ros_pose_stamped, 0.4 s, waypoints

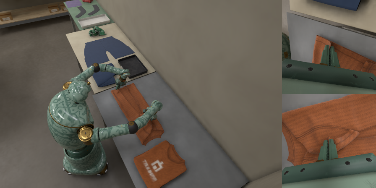R 618 -221 869, -34 7 -94, 0 100 8, 4. L 535 259 831, -50 1 -86, 86 1 -50, 3. Base. Camera 160 -848 2193, 32 54 -78, 88 -47 4
right_pose: {position: {x: 0.6180, y: -0.2211, z: 0.8689}, orientation: {x: 0.009, y: -0.985, z: -0.037, w: 0.170}}
right_gripper: {position: 0.0037}
left_pose: {position: {x: 0.5354, y: 0.2587, z: 0.8309}, orientation: {x: -0.681, y: -0.684, z: 0.182, w: 0.187}}
left_gripper: {position: 0.0025}
base: {forward: 0.0000, left: 0.0000, turn_left: 0.000}

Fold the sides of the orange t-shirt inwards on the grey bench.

right_pose: {position: {x: 0.5781, y: -0.2227, z: 0.9081}, orientation: {x: 0.008, y: -0.990, z: -0.040, w: 0.136}}
right_gripper: {position: 0.0060}
left_pose: {position: {x: 0.5351, y: 0.2586, z: 0.8316}, orientation: {x: -0.681, y: -0.684, z: 0.182, w: 0.188}}
left_gripper: {position: 0.0000}
base: {forward: 0.0001, left: -0.0001, turn_left: 0.000}
